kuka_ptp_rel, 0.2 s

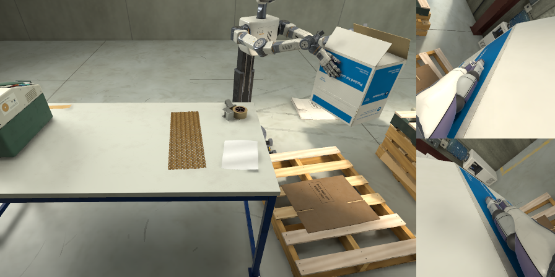R joints 87 4 -47 35 -122 47 -82, 863 -2 1329, 41 89 -22, 76 -46 -45, 29, tips 55 104 74, 27 143 96, 4 153 101, -18 145 97, -40 125 83. L joints 81 6 -11 36 44 -60 74, 864 125 1329, 37 -90 -22, -78 -44 45, 29, tips 51 -105 74, 27 -144 96, 4 -154 102, -18 -145 97, -40 -123 85. Torso joints 814. Base. Camera 1863 -1359 1892, -71 35 -60, 44 90 0

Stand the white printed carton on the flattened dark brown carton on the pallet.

R: PTP_REL {A1 -0.37, A2 0.69, A3 -0.18, A4 1.69, A5 -0.44, A6 0.40, A7 1.05}
R: GRIP(25.2)
L: PTP_REL {A1 -0.58, A2 0.13, A3 -0.14, A4 1.60, A5 -0.28, A6 -0.56, A7 0.82}
L: GRIP(13.9)
L: SET_index({index_x 0.1, index_y 0.9, index_z 0.7})
SET_base({forward 15.6, left 34.6, turn_left 0.67})
